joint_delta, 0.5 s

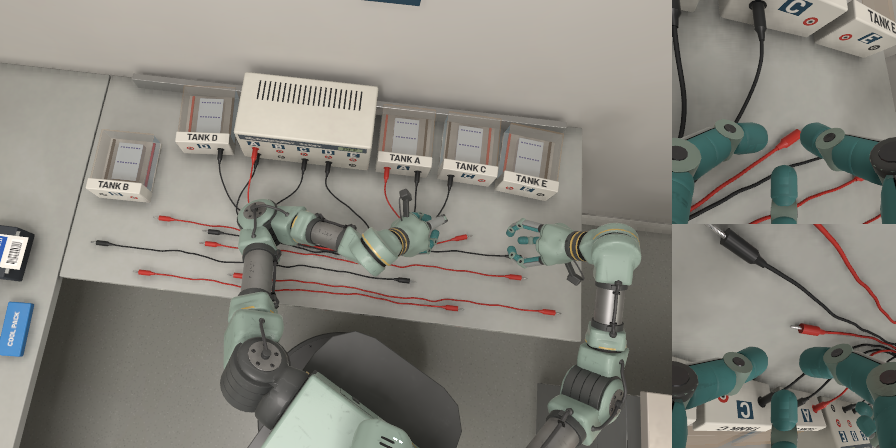R joints 67 19 -45 70 122 -119 -50, 590 -61 105, -7 52 -85, -66 61 43, 25, tips 0 -21 147, 17 10 146, -18 11 147. L joints 47 37 -52 134 65 -107 -106, 514 111 106, 69 -28 -66, 55 -39 74, 25, tips 0 21 147, 18 -10 146, -18 -10 147. Torso joints 309. Base. Camera 148 121 1242, 20 15 -97, 58 -81 0

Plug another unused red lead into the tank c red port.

R500500500501500500500501t500500500i501501500m500500500 L500500500500500499500501t500500500i500500500m499499500 B506490585
